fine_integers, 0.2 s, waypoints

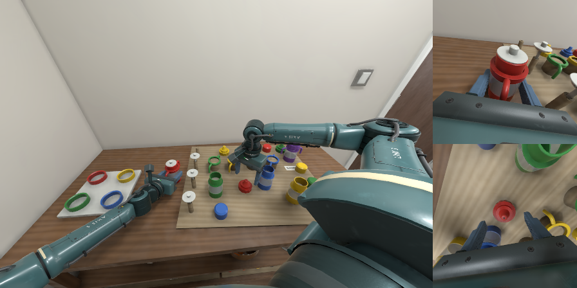R 371 -386 899, 0 0 -100, 97 23 0, 78. L 593 -157 865, 64 -71 -30, -75 -66 -1, 56. Base. Head -35 34. Camera 102 -51 1332, 68 -47 -56, -57 -82 0
37072,-38626,89860,19496,24584,-22,7804,59310,-15721,86536,20060,-9155,14857,5645,0,0,0,-6070,5917

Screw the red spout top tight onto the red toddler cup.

36988,-38605,87418,19476,24538,-15,7804,59295,-15727,86517,20065,-9129,14764,4700,-39,-23,-2,-5909,5957
